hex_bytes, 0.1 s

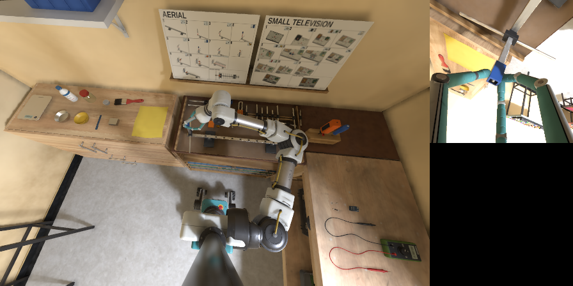R -161 727 383, -64 77 1, -6 -4 -100, 12, tips 0 -28 199, 4 2 199, -4 2 199. Base. Camera 934, 0 93 36, 100 0 0

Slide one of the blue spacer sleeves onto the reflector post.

87E7F8899800800800E36800800800800800800800800800800800800
